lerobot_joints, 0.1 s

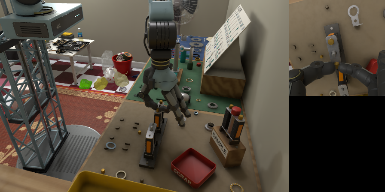R joints -14 64 -53 111 73 48 -58, 610 -262 884, 0 0 -100, 92 -40 0, 5, tips 0 -15 158, 30 104 173, 0 13 160, -30 106 171. Torso joints 620. Base. Camera 634 -916 1359, -10 84 -54, 99 12 0
{"j1.pos": -14.2, "j2.pos": 64.0, "j3.pos": -52.6, "j4.pos": 110.8, "j5.pos": 73.4, "j6.pos": 48.2, "j7.pos": -58.1, "grip.pos": 3, "thumb_x.pos": 0.0, "thumb_y.pos": -15.4, "thumb_z.pos": 157.8, "index_x.pos": 30.3, "index_y.pos": 104.0, "index_z.pos": 172.8, "middle_x.pos": 0.0, "middle_y.pos": 13.1, "middle_z.pos": 160.0, "ring_x.pos": -30.3, "ring_y.pos": 105.6, "ring_z.pos": 171.0, "t1.pos": 619.7, "forward.pos": 0.0, "left.pos": 0.0, "turn_left.pos": 0.0}

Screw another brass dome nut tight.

{"j1.pos": -15.3, "j2.pos": 65.6, "j3.pos": -54.5, "j4.pos": 110.8, "j5.pos": 75.1, "j6.pos": 50.0, "j7.pos": -37.5, "grip.pos": 0, "thumb_x.pos": 0.0, "thumb_y.pos": -10.5, "thumb_z.pos": 155.7, "index_x.pos": 30.3, "index_y.pos": 108.5, "index_z.pos": 169.8, "middle_x.pos": 0.0, "middle_y.pos": 5.2, "middle_z.pos": 155.9, "ring_x.pos": -30.3, "ring_y.pos": 99.3, "ring_z.pos": 174.9, "t1.pos": 619.9, "forward.pos": 0.1, "left.pos": 0.0, "turn_left.pos": 0.0}
